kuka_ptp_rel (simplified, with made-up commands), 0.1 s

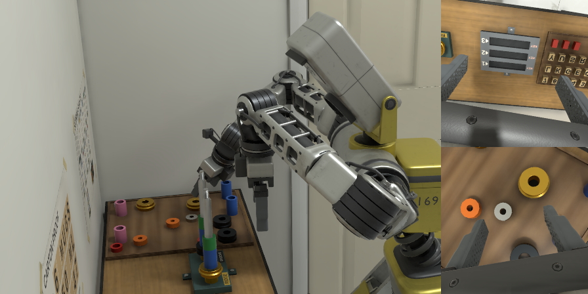R joints 112 66 -118 128 -121 85 103, 430 -328 109, 43 -35 -83, -63 -78 0, 70. L joints 146 59 -106 115 130 -107 58, 305 245 322, 0 0 -100, 0 100 0, 110. Torso joints 274. Base. Camera 363 1465 945, 1 -93 -37, -100 1 -5

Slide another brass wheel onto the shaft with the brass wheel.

R: PTP_REL {A1 -0.81, A2 0.67, A3 -1.63, A4 -2.06, A5 -4.22, A6 -0.64, A7 1.17}
L: PTP_REL {A1 0.12, A2 -0.15, A3 0.08, A4 -0.25, A5 0.15, A6 -0.18, A7 -0.02}
SET_torso({t1 -1.6})
